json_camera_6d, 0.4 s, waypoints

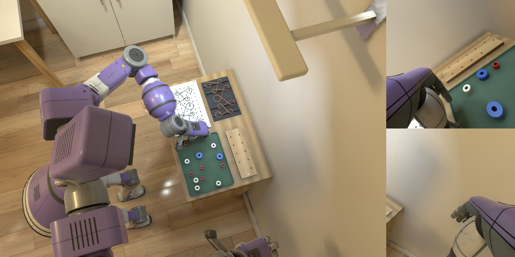R 156 332 834, 0 33 94, 96 -26 9, 96, tips 15 -12 123, 21 106 124, 4 106 125, -13 107 122. L 27 40 1294, 0 32 95, -96 27 -9, 26, tips 15 -18 124, 15 -75 125, 7 -43 74, -10 -41 65. Base. Camera 1298, 0 -33 -94
{"right": {"position": [0.156, 0.332, 0.834], "rotation": [-0.273, -0.909, 0.317, 0.962, -0.257, 0.091], "gripper": 0.096, "thumb": [0.015, -0.012, 0.123], "index": [0.021, 0.106, 0.124], "middle": [0.004, 0.106, 0.125], "ring": [-0.013, 0.107, 0.122]}, "left": {"position": [0.027, 0.040, 1.294], "rotation": [0.282, 0.907, -0.311, -0.959, 0.267, -0.091], "gripper": 0.026, "thumb": [0.015, -0.018, 0.124], "index": [0.015, -0.075, 0.125], "middle": [0.007, -0.043, 0.074], "ring": [-0.010, -0.041, 0.065]}, "base": [0.000, 0.000, 0.000]}

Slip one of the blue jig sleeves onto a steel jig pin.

{"right": {"position": [0.156, 0.332, 0.833], "rotation": [-0.273, -0.909, 0.316, 0.962, -0.257, 0.091], "gripper": 0.096, "thumb": [0.015, -0.012, 0.123], "index": [0.021, 0.106, 0.124], "middle": [0.004, 0.106, 0.125], "ring": [-0.013, 0.107, 0.122]}, "left": {"position": [0.026, 0.106, 1.288], "rotation": [0.283, 0.907, -0.311, -0.959, 0.267, -0.092], "gripper": 0.026, "thumb": [0.015, -0.018, 0.124], "index": [0.015, -0.075, 0.125], "middle": [0.007, -0.044, 0.073], "ring": [-0.010, -0.041, 0.066]}, "base": [0.000, 0.000, 0.000]}
